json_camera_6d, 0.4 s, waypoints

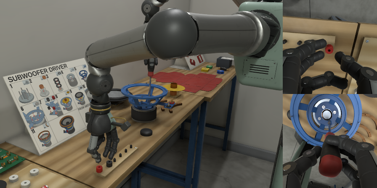R 44 -141 1229, 3 94 34, -7 -34 94, 26, tips 0 -22 145, 23 2 141, 0 22 145, -23 4 144. L -123 189 855, -2 95 31, -48 26 -84, 18, tips 0 18 145, 23 -15 147, 0 -17 146, -23 20 108. Base. Camera 1380, 3 -95 -32
{"right": {"position": [0.044, -0.141, 1.229], "rotation": [-0.997, 0.046, -0.054, -0.067, -0.341, 0.938], "gripper": 0.026, "thumb": [0.000, -0.022, 0.145], "index": [0.023, 0.002, 0.141], "middle": [0.000, 0.022, 0.145], "ring": [-0.023, 0.004, 0.144]}, "left": {"position": [-0.123, 0.189, 0.855], "rotation": [0.877, 0.169, -0.449, -0.479, 0.265, -0.837], "gripper": 0.018, "thumb": [0.000, 0.018, 0.145], "index": [0.023, -0.015, 0.147], "middle": [0.000, -0.017, 0.146], "ring": [-0.023, 0.020, 0.108]}, "base": [0.000, 0.000, 0.000]}

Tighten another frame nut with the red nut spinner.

{"right": {"position": [0.046, -0.141, 1.229], "rotation": [-0.591, 0.300, -0.749, -0.807, -0.229, 0.545], "gripper": 0.011, "thumb": [0.000, -0.013, 0.142], "index": [0.023, 0.003, 0.141], "middle": [0.000, 0.011, 0.142], "ring": [-0.023, 0.001, 0.143]}, "left": {"position": [-0.123, 0.189, 0.855], "rotation": [0.877, 0.169, -0.449, -0.479, 0.264, -0.837], "gripper": 0.018, "thumb": [0.000, 0.018, 0.145], "index": [0.023, -0.014, 0.147], "middle": [0.000, -0.018, 0.146], "ring": [-0.023, 0.020, 0.108]}, "base": [0.000, 0.000, 0.000]}
